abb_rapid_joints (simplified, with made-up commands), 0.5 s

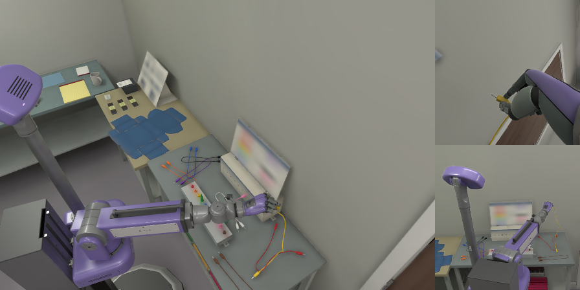R joints 16 94 4 87 -3 -92, 740 -173 395, 81 -24 -54, 55 -5 84, 0, tips 16 39 122, 16 59 122, 7 33 70, -8 28 64, -17 31 56. Torso joints 697. Base. Camera 335 -735 1392, 21 68 -70, 95 -32 -3
MoveAbsJ [16.0,94.3,4.3,87.2,-3.0,-92.0], v10, fine, tool0;
g_MoveTo 0.0;
Set_thumb [16.4,38.7,122.1];
Set_index [16.2,59.4,121.7];
Set_middle [6.6,32.7,69.9];
Set_ring [-8.3,28.3,63.6];
Set_little [-17.3,31.4,55.9];
Set_torso [696.5];
Set_base [0.0,0.0,0.0];

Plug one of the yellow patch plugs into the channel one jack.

MoveAbsJ [16.0,94.7,4.1,82.2,-3.0,-87.0], v40, fine, tool0;
Set_thumb [18.2,60.8,112.1];
Set_index [20.2,39.6,114.7];
Set_middle [6.6,32.6,70.0];
Set_ring [-8.2,28.3,62.7];
Set_little [-16.5,31.3,56.8];
Set_base [0.0,-0.1,0.0];
